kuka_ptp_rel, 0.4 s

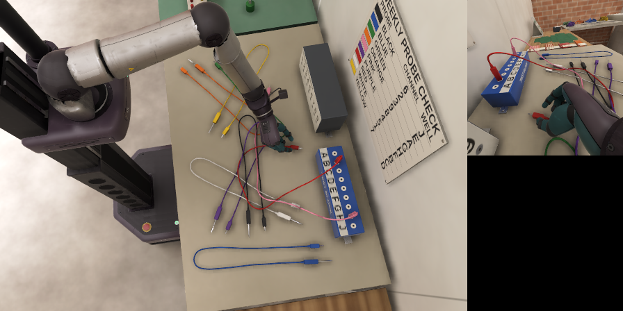R joints -10 86 -1 77 90 -50 35, 616 -83 37, 64 -21 -74, -31 -95 0, 12, tips 15 28 124, 15 66 125, 6 44 74, -10 40 66, -21 39 59. Torso joints 935. Base. Camera 422 -490 1168, 0 33 -94, 99 -14 -5

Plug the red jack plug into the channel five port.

PTP_REL {A1 0.46, A2 2.60, A3 0.06, A4 -3.13, A5 -0.23, A6 0.33, A7 -0.48}
GRIP(12.8)
